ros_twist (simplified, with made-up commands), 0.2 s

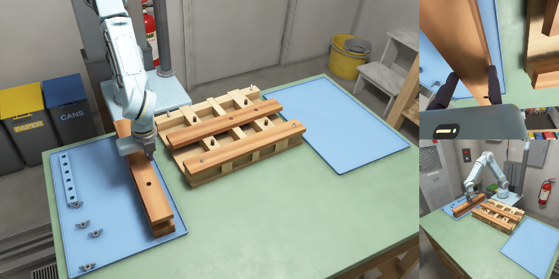R 541 -66 94, 0 0 -100, 0 100 0, 57. Base. Camera 1234 -187 821, -66 30 -69, 41 91 0

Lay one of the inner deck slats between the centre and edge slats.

twist: {linear: {x: 0.002, y: 0.050, z: 0.115}, angular: {x: 0.01, y: 0.01, z: -0.27}}
gripper: {position: 0.048}
cmd_vel: {linear: {x: 0.000, y: 0.000}, angular: {z: 0.00}}
